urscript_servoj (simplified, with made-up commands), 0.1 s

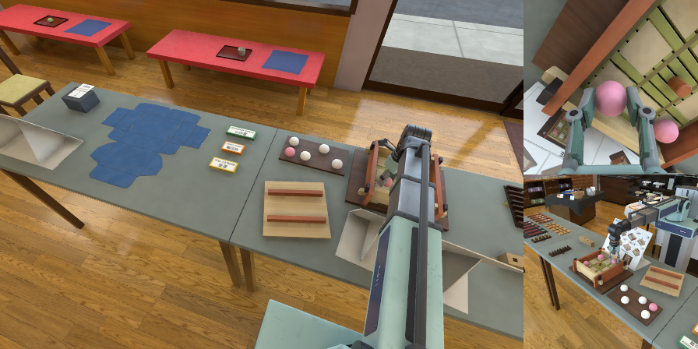R joints 6 85 108 108 0 -84 -50, 722 -65 105, 1 0 -100, 70 -71 0, 39. Torso joints 704. Base. Camera 25 195 886, 57 20 -79, 33 -94 0
servoj([0.0973, 1.4799, 0.108, 0.108, 0.0015, -1.4742, -0.8723])
rq_move(151)
set_torso([0.704])
set_base([0.000, 0.000, 0.0000])

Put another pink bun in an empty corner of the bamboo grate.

servoj([0.0974, 1.4392, 0.110, 0.109, 0.0017, -1.4324, -0.8725])
rq_move(154)
